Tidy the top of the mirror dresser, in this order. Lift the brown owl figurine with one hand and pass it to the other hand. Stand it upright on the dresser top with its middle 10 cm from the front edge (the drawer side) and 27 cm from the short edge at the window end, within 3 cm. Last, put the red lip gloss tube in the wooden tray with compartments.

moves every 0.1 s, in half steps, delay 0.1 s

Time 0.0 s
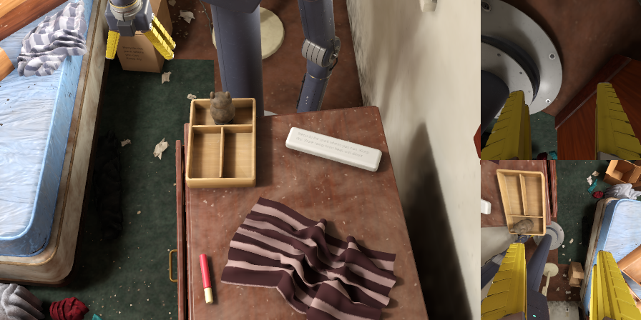C559 R427760479500600500400500506110e352704521 L529999541494599489571496429110e543856563

hold
L500494500498502501500
L501486498494504500500
L501466496485510500500
L501438490474518503500
L505410489464524502500
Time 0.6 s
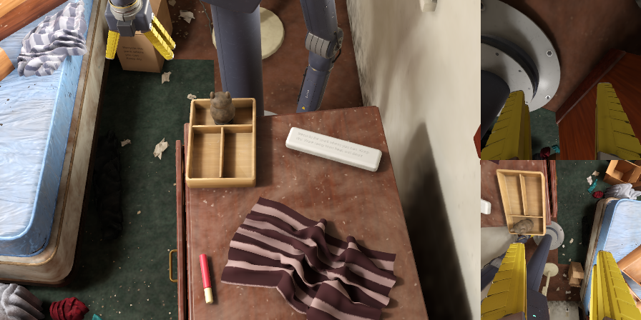C559 R427760479500600500400500506110e352704521 L529994540493598482567491426110e546854570

L504388485455528504500
L505374483451528505500
L507368483448528506500
L504368487448528506500
L501368488448530508500
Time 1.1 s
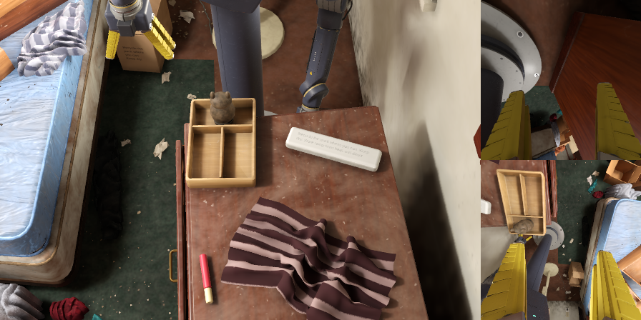C559 R427760479500600500400500506110e352704521 L530962536481583448548462421110e555838602

L500368485447530512500
L499370487446530514500
L501368490448530514500
L499368489450530515500
L499368489451532513500
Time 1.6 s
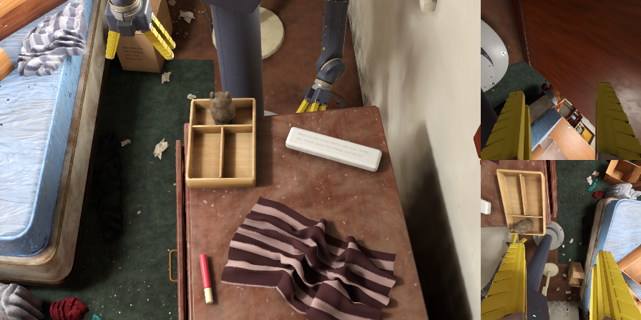C559 R427760479500600500400500506110e352704521 L531927534456551426532432434110e559823619

L499370489452534513500
L501368490454534514500
L501368490455534512500
R504504501498502499500 L500370494457536511500
R512510503496504499500 L500372494458538509500
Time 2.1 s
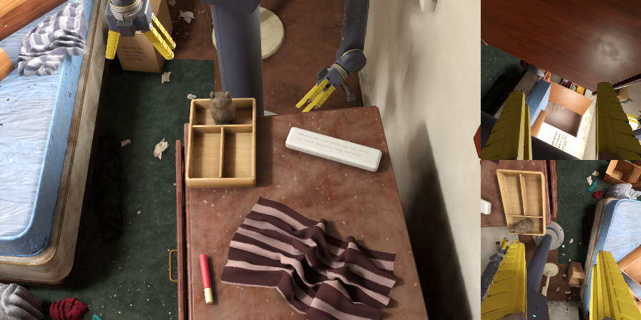C559 R427760479500600500400500506110e352704521 L531891531430516430522412458110e574812621

R525520507492506500500 L500372492459536507500
R538532511487510501500 L498372491459536505500
R550544514483512501500 L498370491458534501500
R497494497502498501500 L504500501500500500500
R476472491
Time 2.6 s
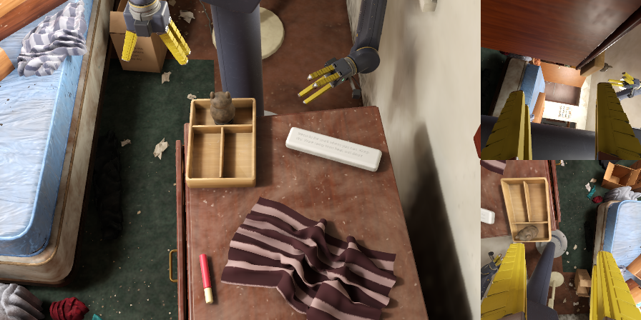C559 R436768482499600491401500513110e355707516 L530870530417500444517405475110e588804617

hold
hold
L506502502
L502500501
Le488504507
hold
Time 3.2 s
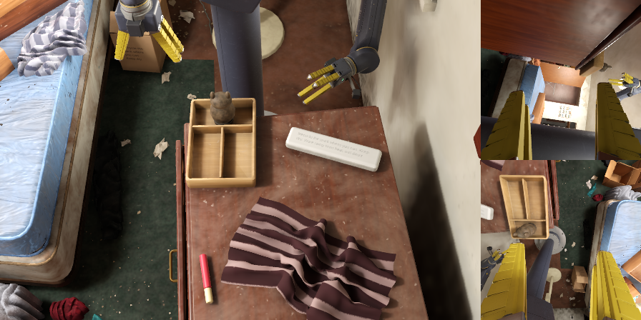C559 R432764480500600495401500510110e353705519 L530869529417500444517405475110e588804617

Le480508511
hold
R499500502
hold
hold
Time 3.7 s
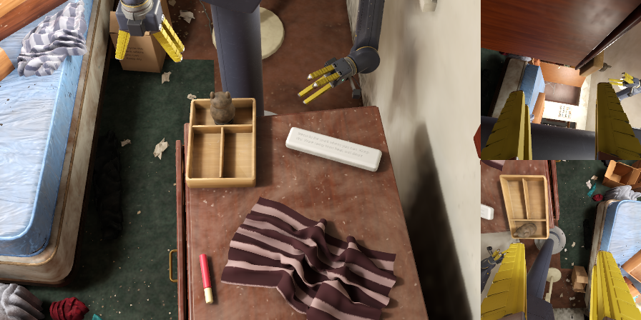C559 R432764480500600495401500510110e353705519 L530869529417500444517405475110e585805619

E501500
E516498
E544495
E579490
E607487
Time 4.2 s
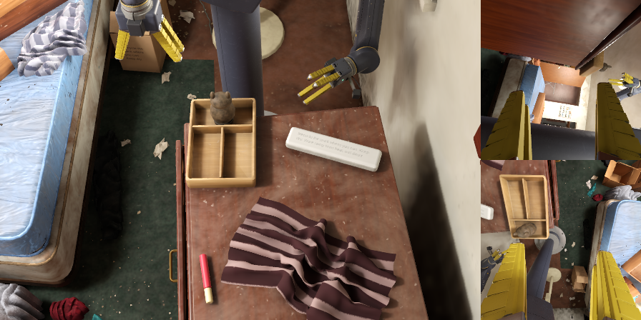C559 R432764480500600495401500510110e353705519 L530869529417500444517405475110e585805619

E621485
E617486
E596489
E561493
hold
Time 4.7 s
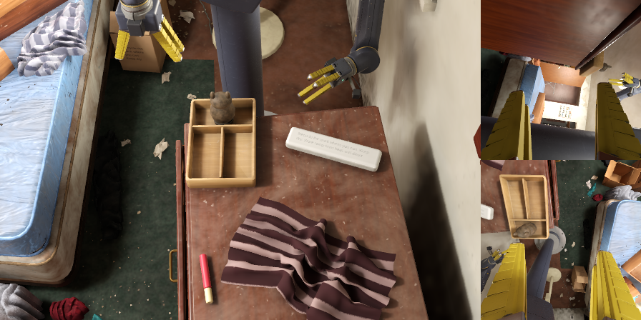C559 R432764480500600495401500510110e353705519 L530869529417500444517405475110e585805619

hold
hold
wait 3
E499500
E489496
E470488
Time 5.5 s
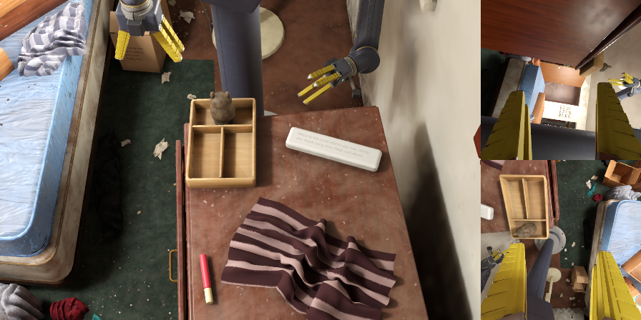C559 R432764480500600495401500510110e353705519 L530869529417500444517405475110e585805619

E443478
E414467
E388457
E365448
E348441
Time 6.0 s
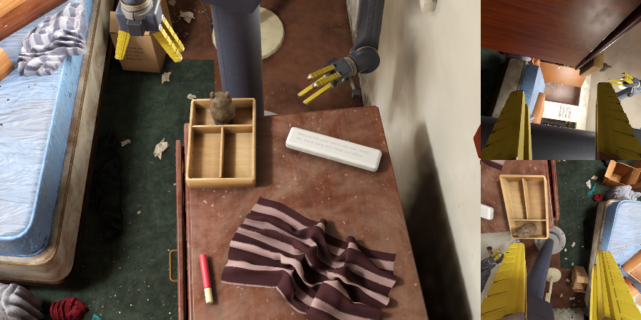C559 R432764480500600495401500510110e353705519 L530869529417500444517405475110e585805619

E335437
E330435
E332435
E339438
E353443
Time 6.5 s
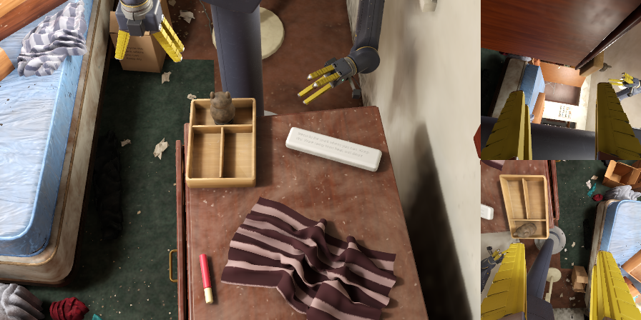C559 R432764480500600495401500510110e353705519 L530869529417500444517405475110e585805619

E372451
E397460
E425471
E455483
hold
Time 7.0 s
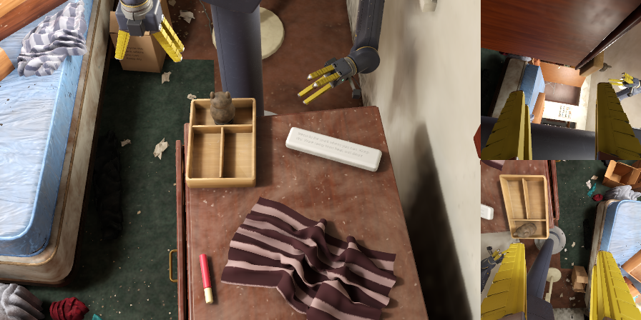C559 R432764480500600495401500510110e353705519 L530869529417500444517405475110e585805619

hold
hold
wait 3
E501500
E514509
E539527
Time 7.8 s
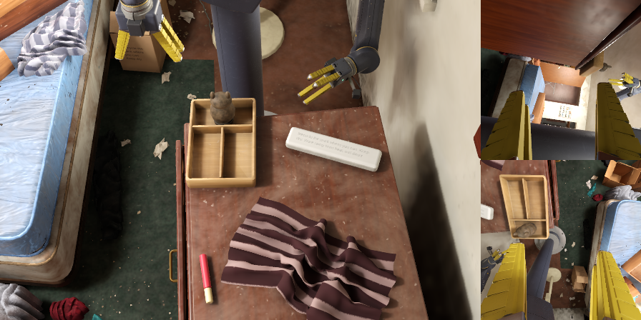C559 R432764480500600495401500510110e353705519 L530869529417500444517405475110e585805619

E571550
E603573
E628590
E643601
E646603
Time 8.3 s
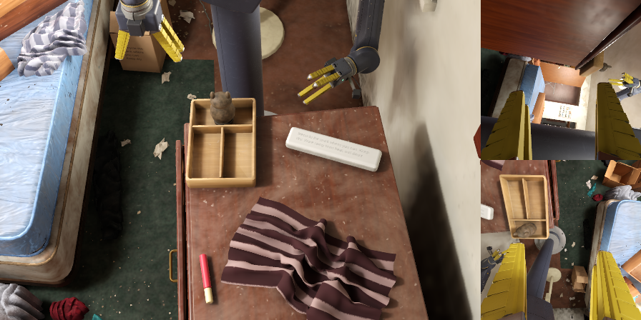C559 R432764480500600495401500510110e353705519 L530869529417500444517405475110e585805619

E638598
E619584
E591564
E556539
hold
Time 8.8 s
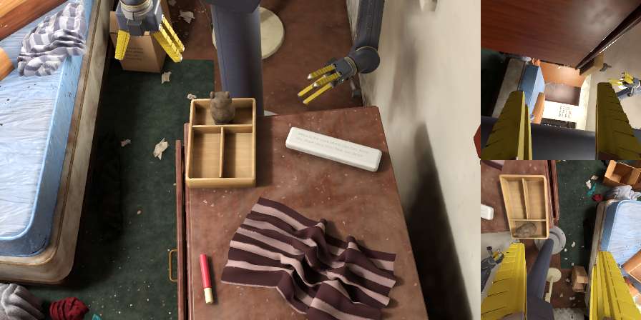C559 R432764480500600495401500510110e353705519 L530869529417500444517405475110e585805619

hold
hold
hold
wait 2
L499494496497498503500
L496488493494496507500
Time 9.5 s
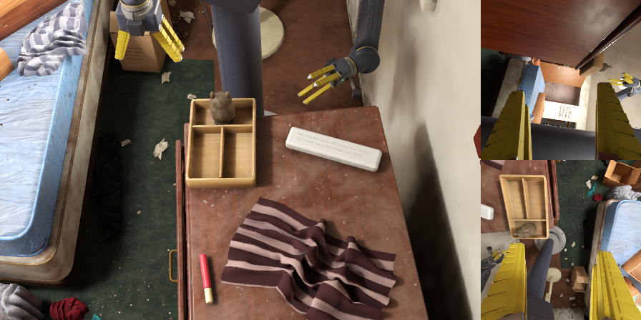C559 R432764480500600495401500510110e353705519 L530869529417500444517405475110e585805619

L492476485488494511500
L489466480484492514500
L486456475478490519500
L485448473475488522500
L486442475471486521500
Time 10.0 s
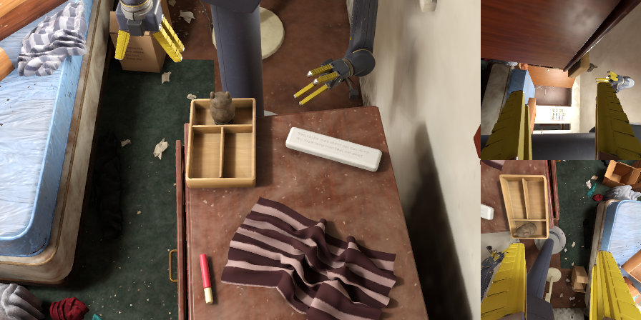C559 R432764481500600495401500510110e353705519 L528862525422483440529405489110e579809620

L487440480470486518500
L488436482469486514500
R502502501 L492432485468486512500
R508506502498502499500 L495430490467488507500
R515512504494506498500 L498428491465488505500
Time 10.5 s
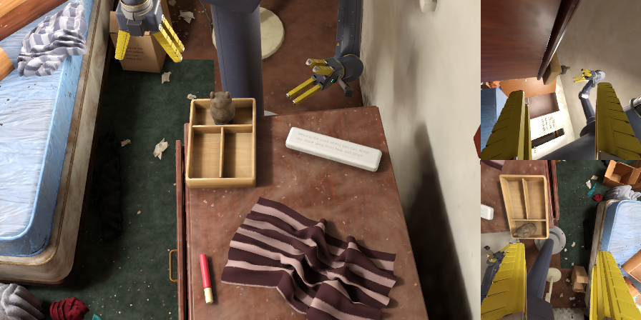C559 R432764480500600495401500510110e353705519 L525846520432458440542410516110e567816621

R527524506490508499500 L503428488464488502500
R539536509487510502500 L507428490465488500500
R552544513484508506500 L510428488467486499500
R560550515481502507500 L510428486468486497500
R563552514483496510500 L511428484466486494500
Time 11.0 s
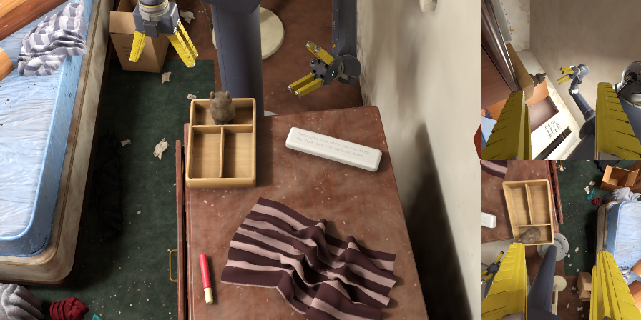C559 R441772483497599485401500517110e359708513 L525825516440437450538423551110e561820621

R563550512482492512500 L514426481467484493500
R563548514480490511500 L514424479469482493500
R558548515479488507497 L515424477471482492500
R556550516477488502500e566520465 L515424475472480490500
R551548519474488497493 L517424471472478490500
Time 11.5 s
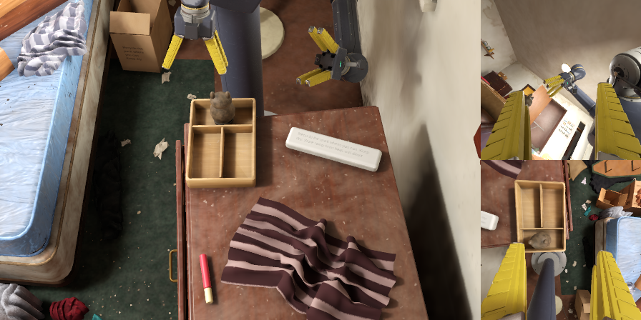C559 R457785487490594467401494511110e380708501 L529804511441429462523440577110e559825617

R544542519475488493500 L520426468472478490500
R537536517477490493497 L522430467474480490500
R526526512485492496500 L520440466476482491500
R515514506493494496500 L521450469479484494500
R505506504497498497500 L517464476485490496500
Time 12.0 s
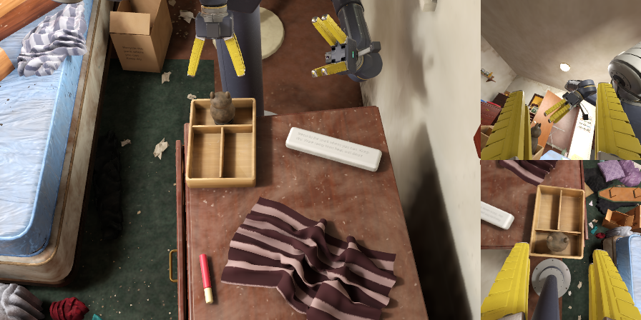C559 R469796491498585447400499502100e395713494 L534785503439426470502461592110e561833606

R502504501 L511480484490494497500
L506492493
R500500500 L501496498498498501500
L500500500
hold
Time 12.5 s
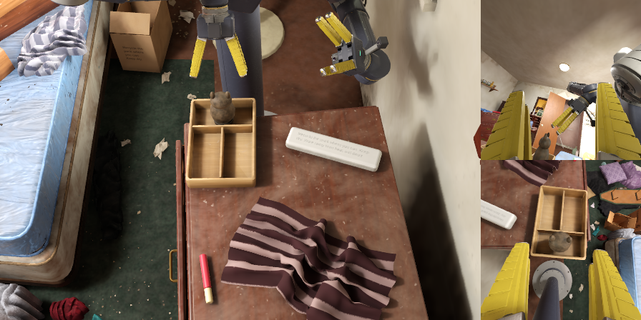C559 R469797491499584446400500501100e396714494 L537779499439426473496469595110e563837599

hold
hold
R500508494498498499497
R499518487498498499493
R500534477500498500500
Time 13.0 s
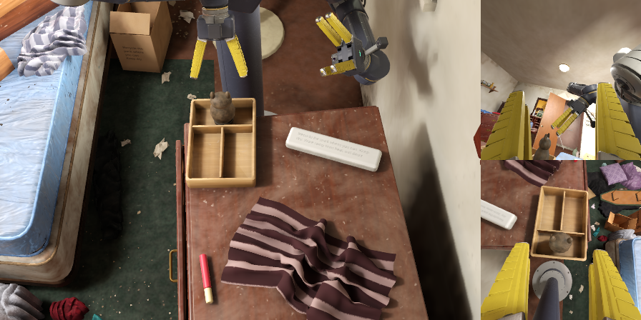C559 R470798491500584445400500501100e396714494 L537779499439425473496470595110e563837599

R502546470500498500487
R501554467500498500500e495548488
R500554465500498500494
R500544471500498500500
R500532479
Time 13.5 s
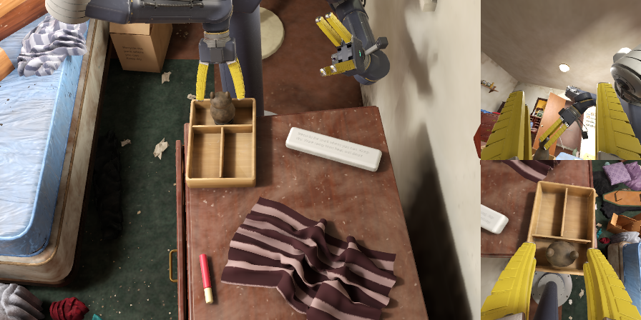C559 R470811482501584446400500499084e395724491 L537779499439425473496470595110e563837599

R501520488
R500512492
hold
R500500500500500500497
hold
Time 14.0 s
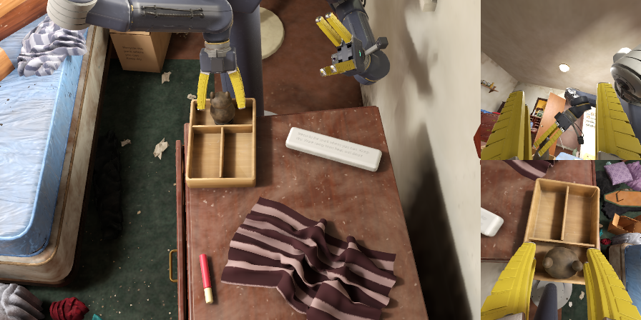C559 R470815479501584445400500499084e394728490 L537779499439425473496470595110e563837599

R500500500
R500500500500500500460
R500500500500500500460
R500500500500500500460
R500500500500500500460
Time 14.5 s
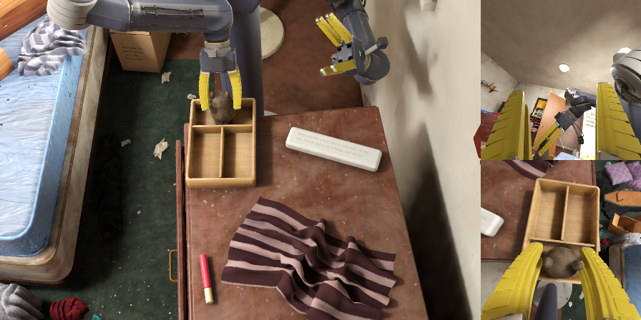C559 R470815479501584445400500499058e394728490 L537779499439425473496470595110e563837599

R500500500500500500490
R501502498500500500490
R499504498500500500490
R501504498500500500490
R501504498500500500490
